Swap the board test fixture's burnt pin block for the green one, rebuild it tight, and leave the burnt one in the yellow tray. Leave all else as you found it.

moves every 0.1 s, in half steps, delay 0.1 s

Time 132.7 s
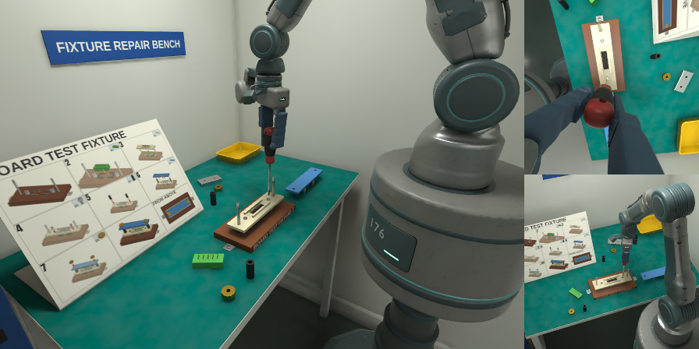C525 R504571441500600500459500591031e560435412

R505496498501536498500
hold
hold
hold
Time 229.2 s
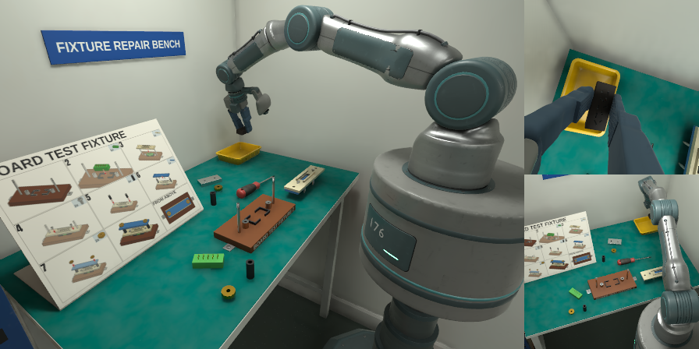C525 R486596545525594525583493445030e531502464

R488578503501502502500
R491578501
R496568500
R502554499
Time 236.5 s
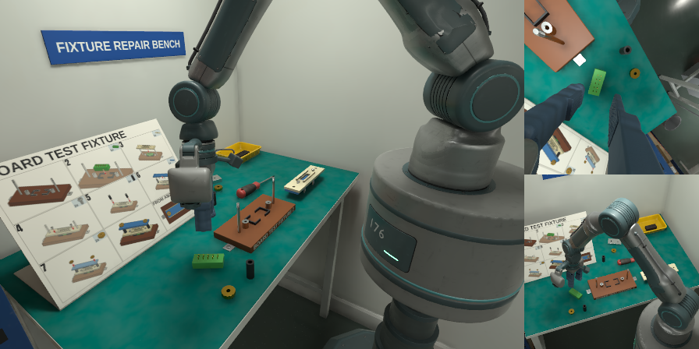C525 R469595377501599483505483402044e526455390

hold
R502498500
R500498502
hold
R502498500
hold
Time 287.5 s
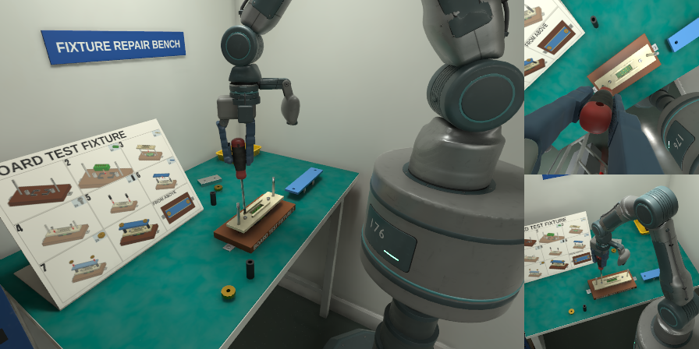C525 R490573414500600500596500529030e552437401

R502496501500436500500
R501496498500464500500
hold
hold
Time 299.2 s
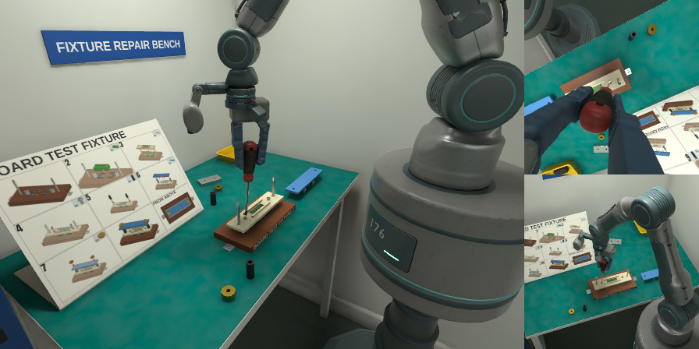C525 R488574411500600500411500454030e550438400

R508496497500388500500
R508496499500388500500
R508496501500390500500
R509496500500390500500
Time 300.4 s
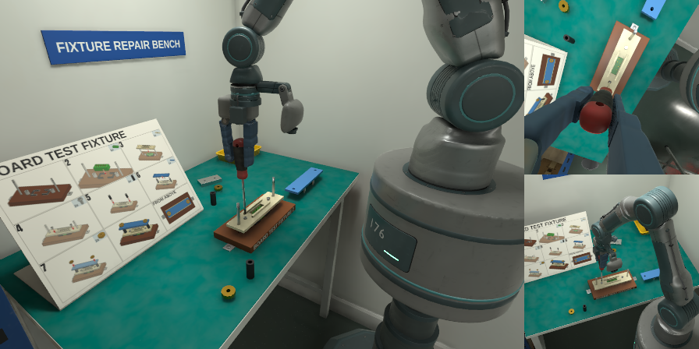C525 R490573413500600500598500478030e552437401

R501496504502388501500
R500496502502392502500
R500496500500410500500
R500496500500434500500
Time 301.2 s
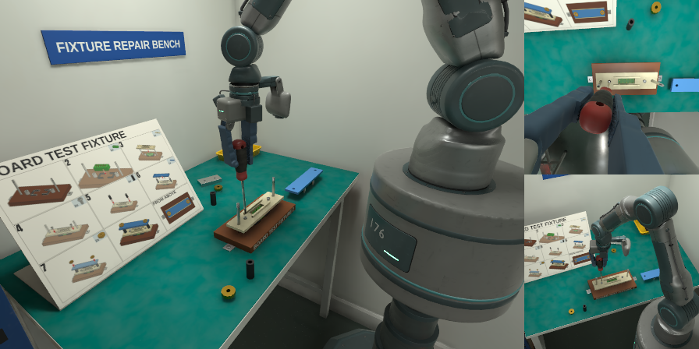C525 R489573414500600501577499564030e552437401

R501506498
R500512497
R500516497499498502500
R501514498499502502500
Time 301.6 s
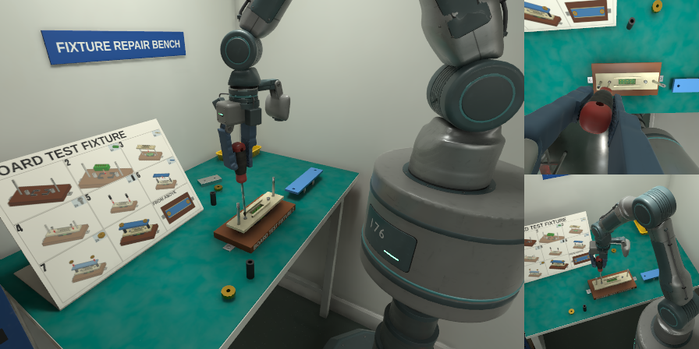C525 R489575414500600500577500564030e550438401

R506508499500522500500
R508508496500548500500
R506508495498578499500
R506508494498600499500
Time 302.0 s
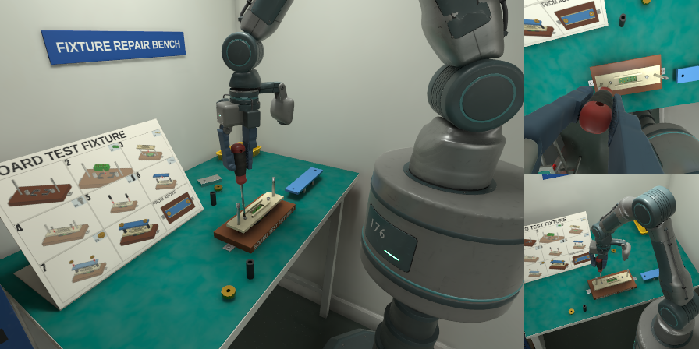C525 R490576413500600500593500537030e550438401

R502504494498610499500
R503504494498612500500
R504504494498614502500
R503504493498614502500
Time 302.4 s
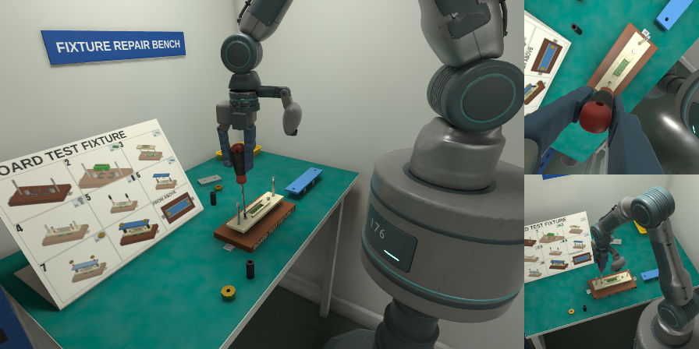C525 R490576412501600500591500459030e549438401

R499504494498614501500
R496504495498612501500
R497504497499612501500
R497504498499614502500
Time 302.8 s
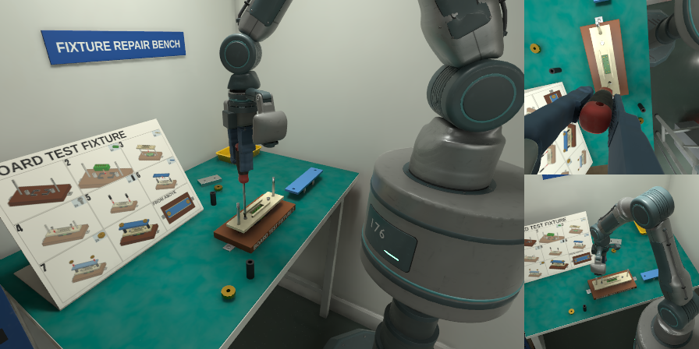C525 R489576411501600500533500406030e549439401

R496504501499614502500
R498504502500614502500
R498504502502614502500
R499504504502614501500
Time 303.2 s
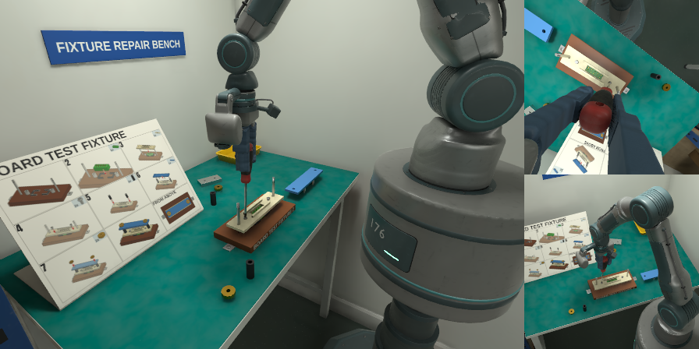C525 R488576411501600499453499412030e548439401

R498504505503612501500
R501504507501612502500
R504504508503614500500
R505504507503614499500
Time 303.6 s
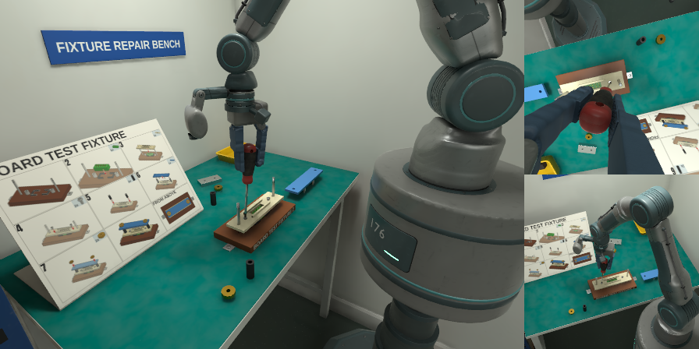C525 R487576412500600498404500473030e548439402

R507504506502614499500
R508504505502614498500
R508504503502614498500
R509504501501608497500
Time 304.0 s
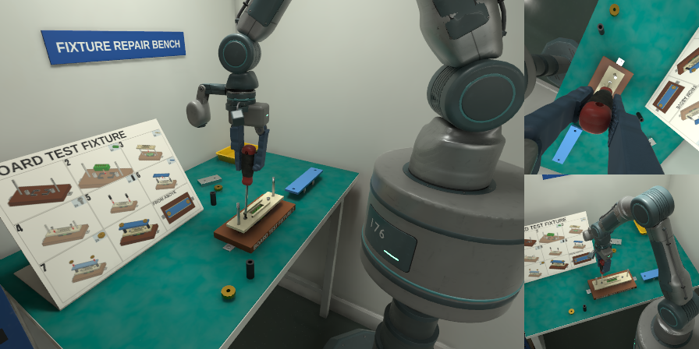C525 R488576413499600499414500552030e549439402

R509504499501590497500
R507504499500566497500
R506504499500536497500
R506504499501514498500
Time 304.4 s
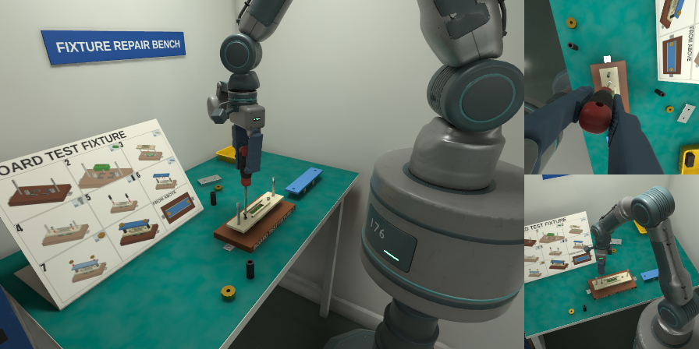C525 R488576414499600500449500586030e549439402

hold
hold
R503494499499500497500
R499486497500496496500
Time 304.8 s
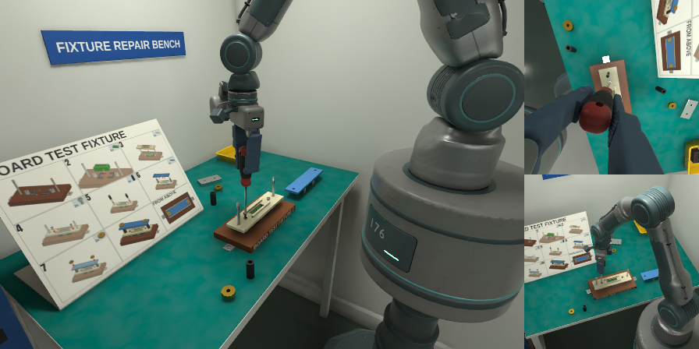C525 R488576413499600500450500587030e549439402

R498486495499478497500
R500492493500454500500
R502496494500424500500
R502496494502400501500
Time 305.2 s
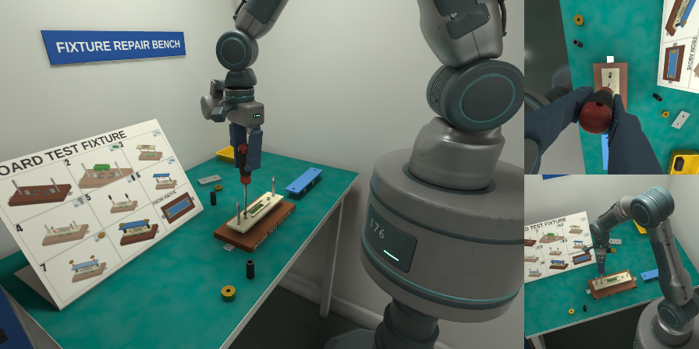C525 R487575413501600500425501567030e549439401

R503496494501390501500
R506494494500390500500
R505494496500390500500
R505496495500388500500
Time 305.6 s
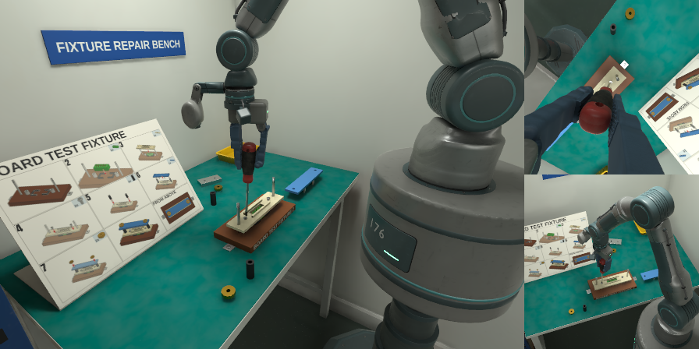C525 R488574412501600501400501493030e550438400

R506496496500388500500
R507496496500388500500
R507496499500388500500
R508496499500388500500
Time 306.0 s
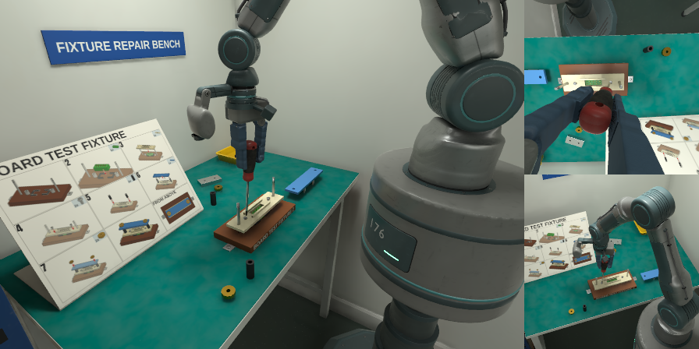C525 R489574411500600501437501422030e550438400

R507496499500390500500
R507496501500390500500
R507496502500388500500
R506496503500388500500
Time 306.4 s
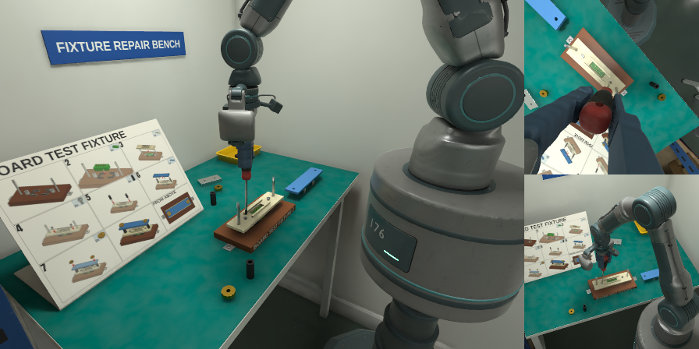C525 R489574412500600500513500401030e551437400

R506496503502388500500
R503496503502388501500
R503496502502388501500
R503496503500388500500
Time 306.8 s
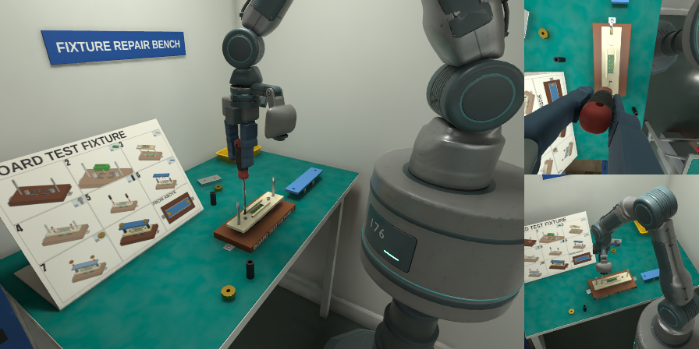C525 R490574413499600500581500441030e552437401

R502496503501388502500
R500496504503388501500
R499496504502388501500
R500496502502392500500
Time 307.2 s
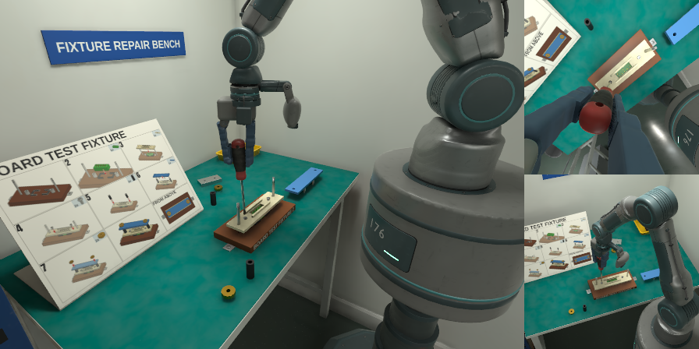C525 R489573413500600500598500518030e552437401

R500496500500410500500
R501496498500434500500
R503496499502464501500
hold
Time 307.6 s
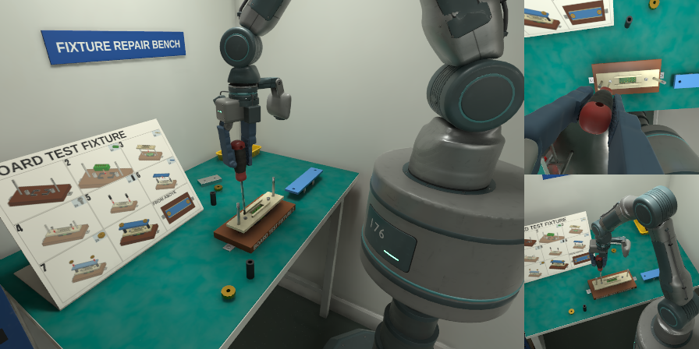C525 R489573414500600500577500563030e551438401

hold
R501496498499500502500
hold
hold
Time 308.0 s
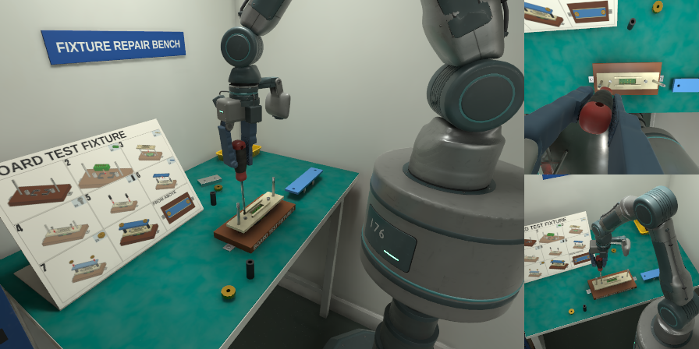C525 R489573414500600499577501564030e552437401

R504504501
R506510499
R504516498
R504514498500502500500
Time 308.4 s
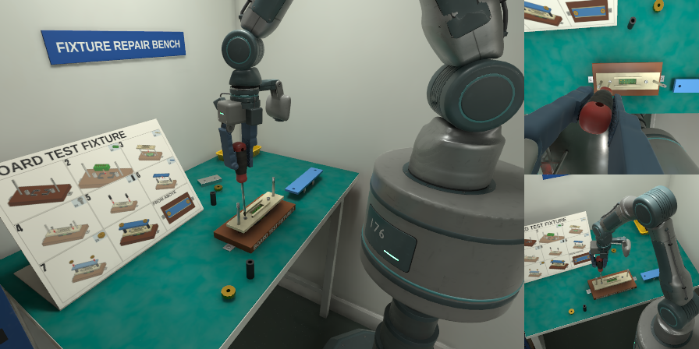C525 R489575414500600499577501564030e550438402

R504508498500522500500
R505504497500548500500
R506502495500578500500
R507502492498598499500
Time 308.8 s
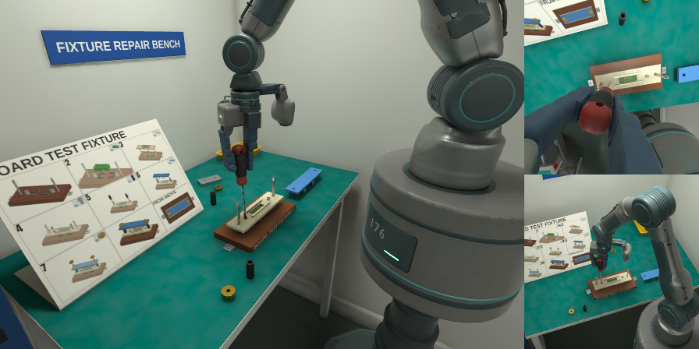C525 R490576413499600500593501536030e550438402

R505502493498610499500
R503502492498612500500
R502502492498614500500
R500502492498614499500
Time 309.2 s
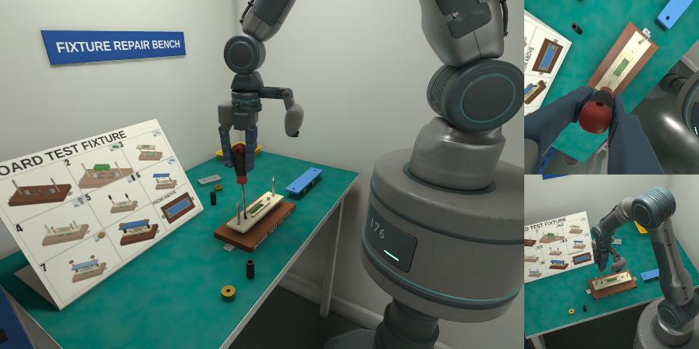C525 R490576412499600500591501459030e550438401

R499502494497612499500
R498502494498612501500
R498502496499614501500
R498502496499614502500
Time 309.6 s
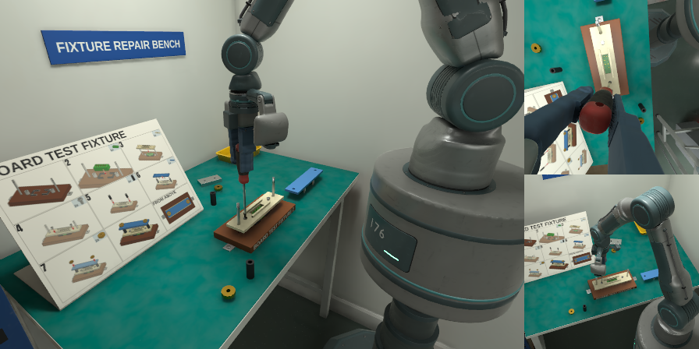C525 R489576411500600501532501405030e549439400

R496502499497612501500
R496502500498612502500
R496502500498614502500
R496502501501614502500
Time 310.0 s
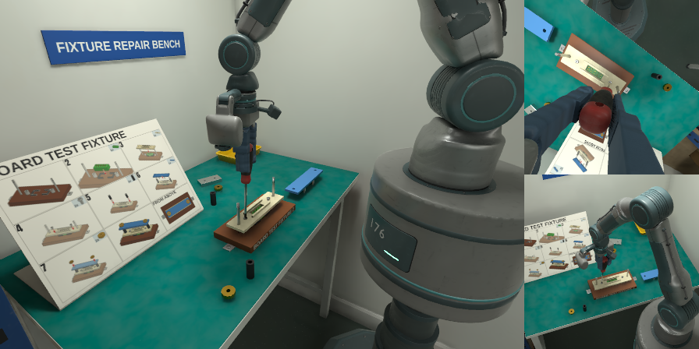C525 R488576411500600500453501412030e548439400

R497502504500614500500
R498502504500614500500
R501502506502614501500
R502502505502608501500
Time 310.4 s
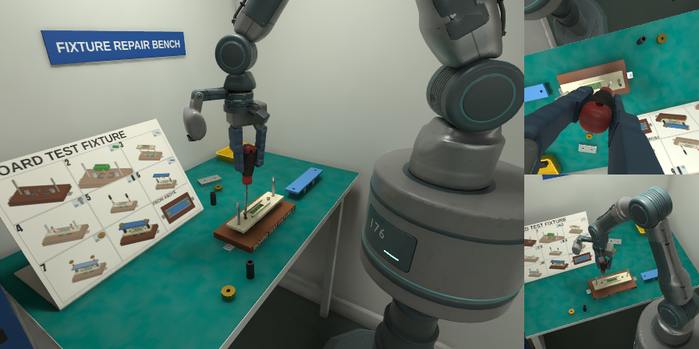C525 R487576412501600500404501472030e548440401

R502496499500496500500
hold
hold
hold
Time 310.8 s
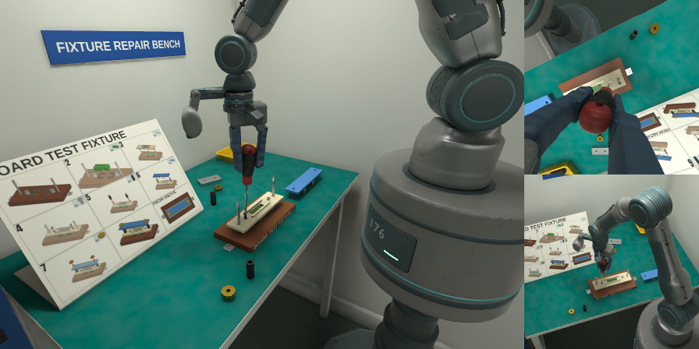C525 R487576412501600500404501471030e548439401

hold
R502484499500496500500
R504470499500492500500
R507466504500476500500
R513462511500456500500
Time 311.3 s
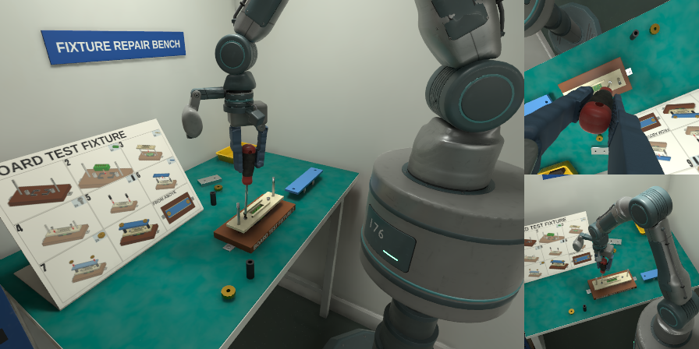C525 R487576412500600500405500468030e549439401

R520460516503432499500
R523482518502416501500
R520496523500404500500
R523494528500400500500
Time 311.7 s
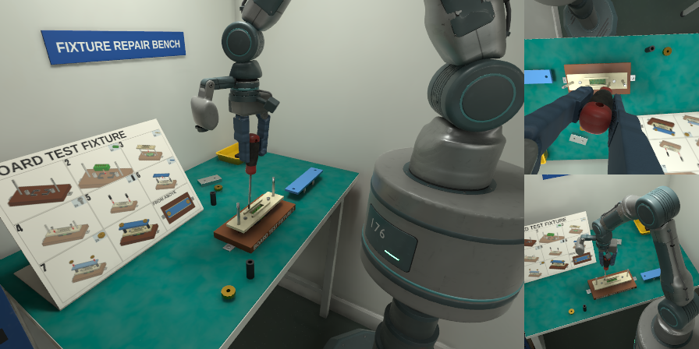C525 R491571415500600500434500425030e554436402

R527494527502396499500
R528496526502396499500
R526496526502396499500
R524496528500396500500
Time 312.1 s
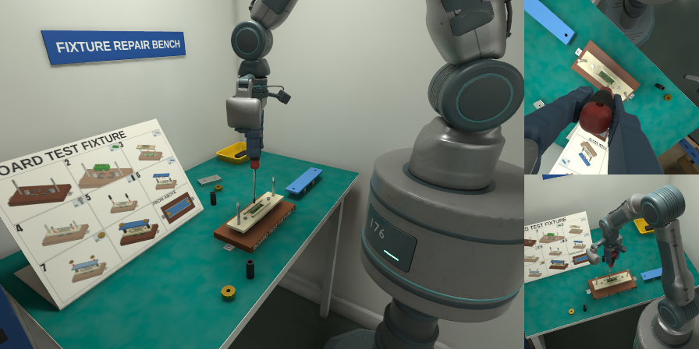C525 R495570421500600500503500400030e557435404

R525498529500394500500
R524498529502394501500
R523498529503396499500
R523498529503396500500
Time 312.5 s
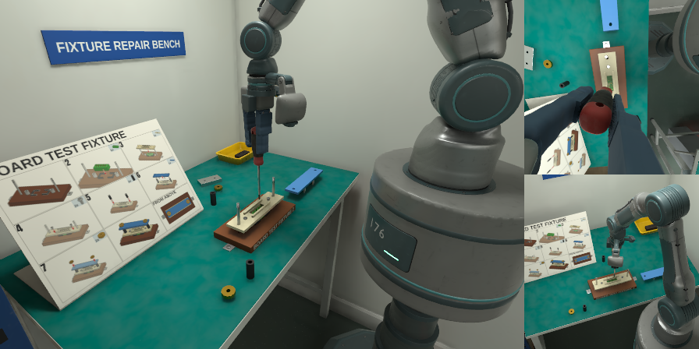C525 R500570428500600499571500430030e559434406

R520502530503396500500
R519502531503398501500
R519504527502408499500
R515502522502422500500
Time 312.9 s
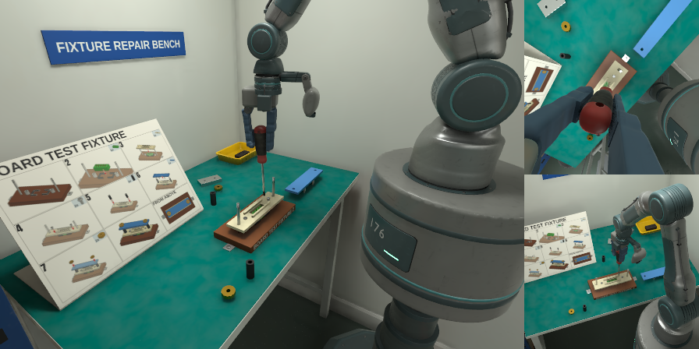C525 R504571434500600500600500496030e560434409

R511502516502442500500
R509500510500462500500
R505498503500482500500
hold
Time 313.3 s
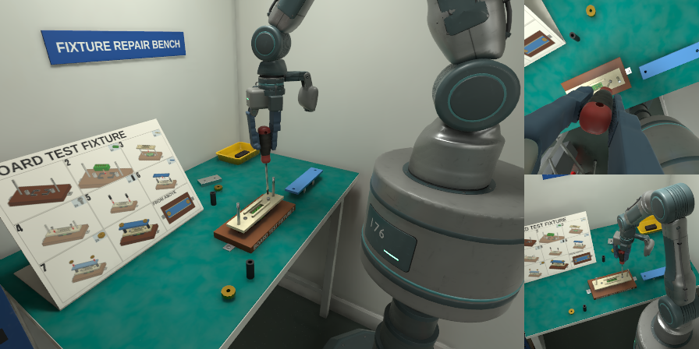C525 R505572437501600500594499533030e560435410

hold
hold
R505504498
R505512498
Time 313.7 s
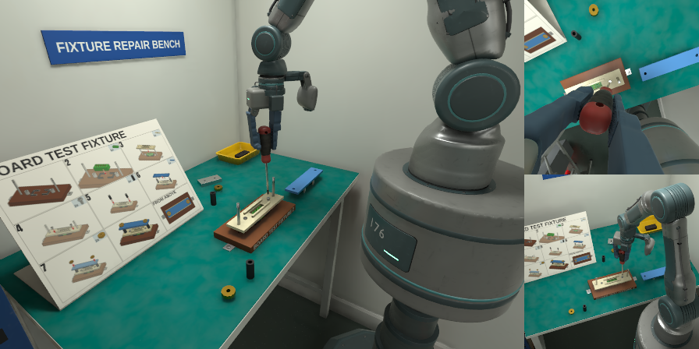C525 R505572437501600500594499534030e560435410

R504516499
R503514499499502502500
R503508497499522502500
R504502495500548500500
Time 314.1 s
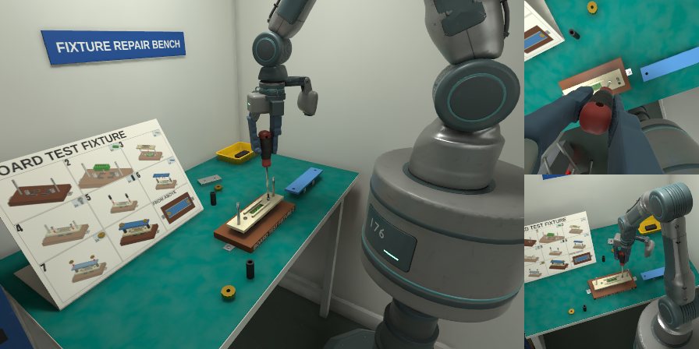C525 R506575437500600500596500528030e558436411

R504502495500578500500
R503502494498600500500
R502502494498610500500
R501504496500612500500
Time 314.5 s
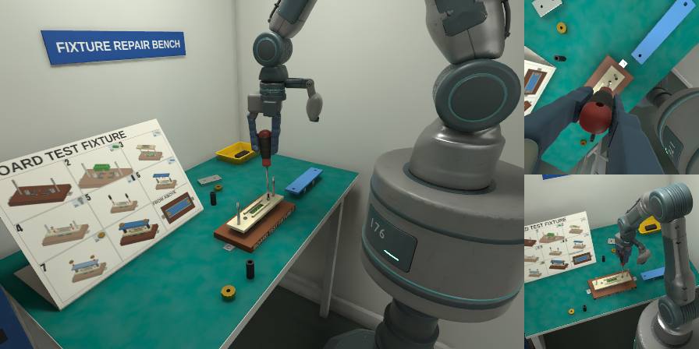C525 R506575436500600500593500464030e558436411

R502504495500612500500
R502502496500614500500
R500502497500614500500
R499502497500612500500
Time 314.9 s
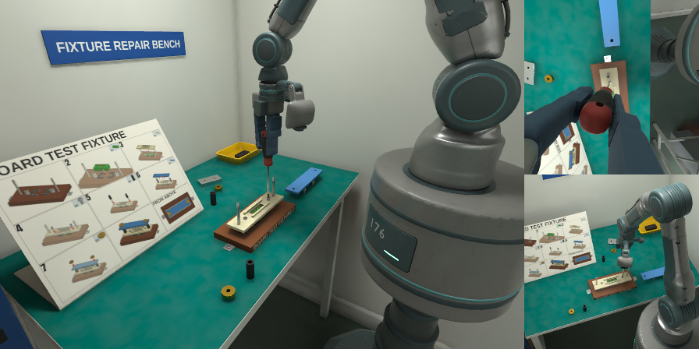C525 R505575436500600500537500407030e558436411

R501502498500612500500
R500502500500612500500
R500502500500614500500
R500502500500614498500
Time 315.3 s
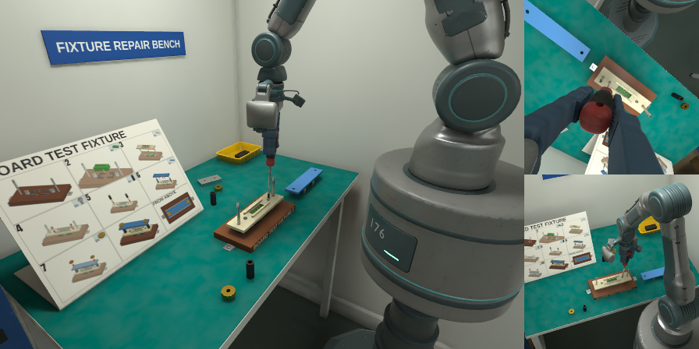C525 R504575435499600499459499409030e558436411

R501502502501612497500
R501502502502612499500
R503502503501614499500
R505502503501614498500
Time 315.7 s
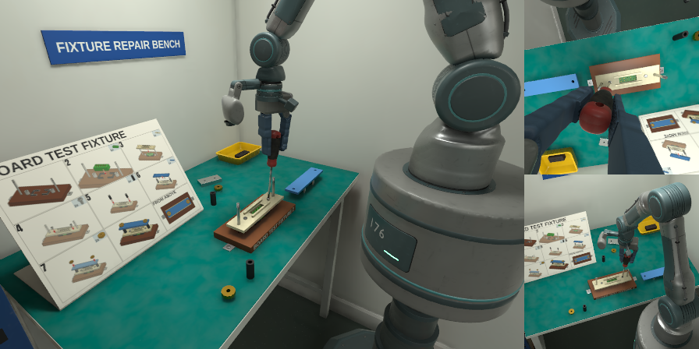C525 R504575436499600499405499468030e557436411

R505502504501612498500
R506502503500612498500
R506502502500614498500
R507502502499614498500
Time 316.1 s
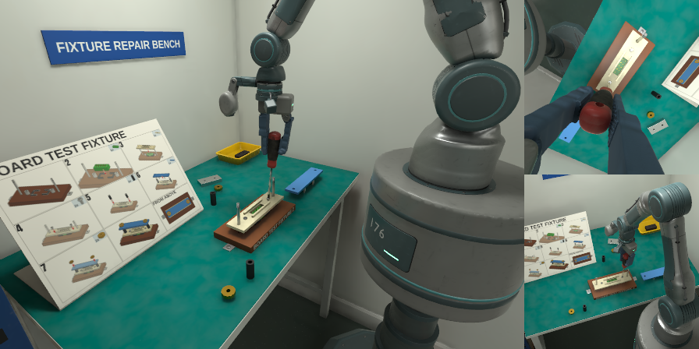C525 R504575437499600500412499547030e558436412

R507502501498612496500
R506502501499608496500
R506502499500590497500
R508502497499566497500
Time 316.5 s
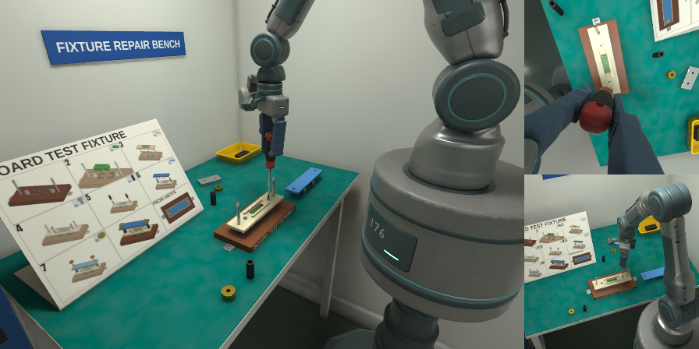C525 R504575438500600500467499594030e557436412

R507502498498536499500
R505502497498514500500
hold
R505502497500500498500
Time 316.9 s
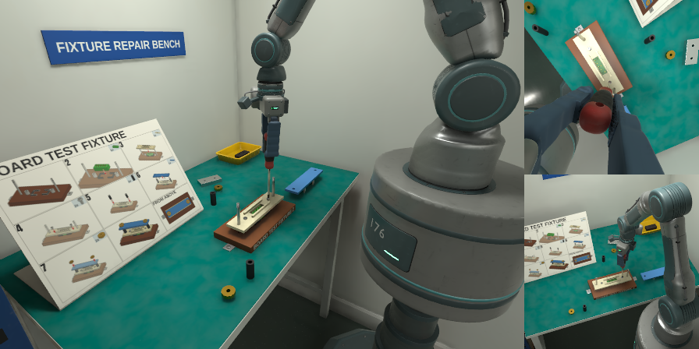C525 R504575438499600501483499599030e558436412

hold
hold
R504494499
R504486499498496498500
R502486498498478500500
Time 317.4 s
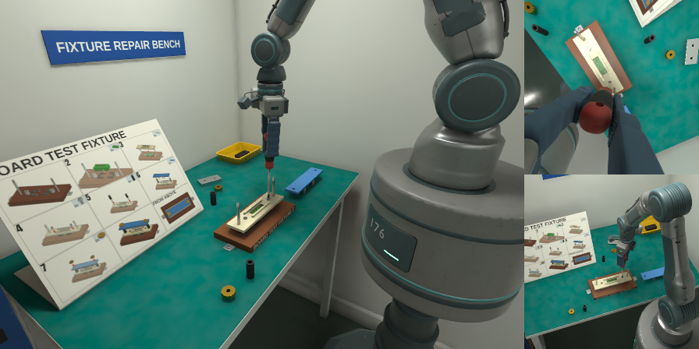C525 R504575438500600501483499598030e558436411

R501490496498454500500
R499496496500424500500
R498496495502400501500
R501496494502390501500
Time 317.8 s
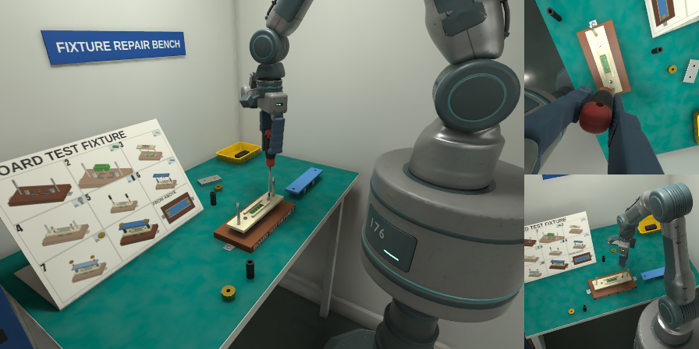C525 R504574437501600500445501583030e558436411

R502496494500390500500
R503496495498390501500
R503496494498388501500
R505496494501388502500
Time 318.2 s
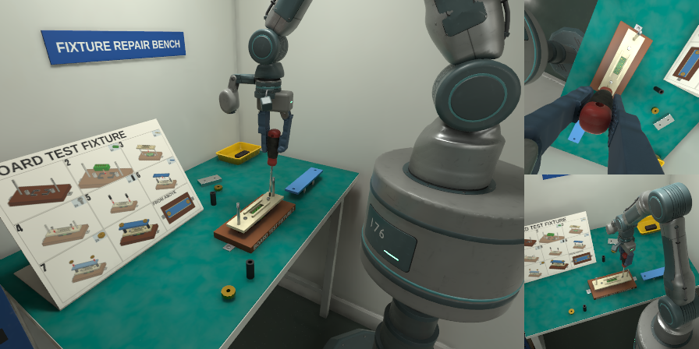C525 R504574436500600500402500518030e558436411

R506496496502388500500
R507496495500388500500
R506494496500388500500
R506494497500388500500
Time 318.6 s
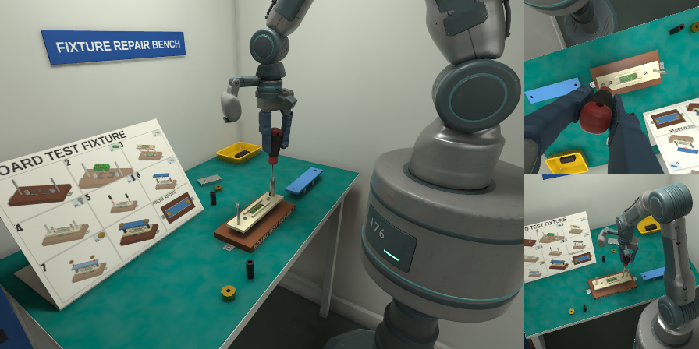C525 R504573435501600500420500440030e559435410

R507496498500388500500
R507496500500388500500
R507496501500388500500
R507496503502388500500
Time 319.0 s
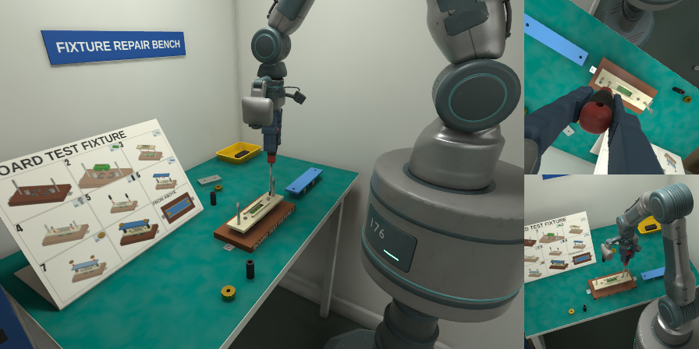C525 R505573435500600500488500401030e560435410

R506496502502388500500
R506496503502388500500
R505496504502390501500
R505496503500390500500
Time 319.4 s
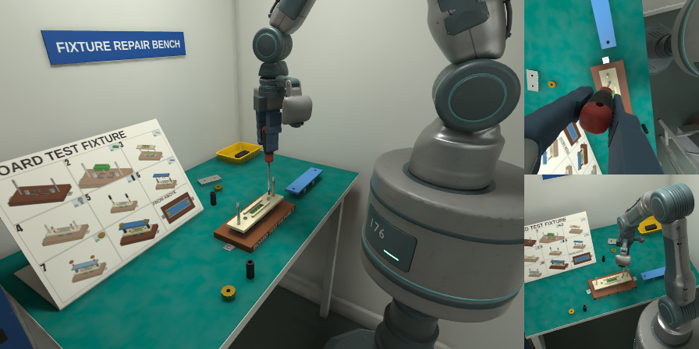C525 R506573436500600500564500423030e560434410

R503496503500388500500
R502496503501388502500
R501496504503392501500
R502496502502410500500
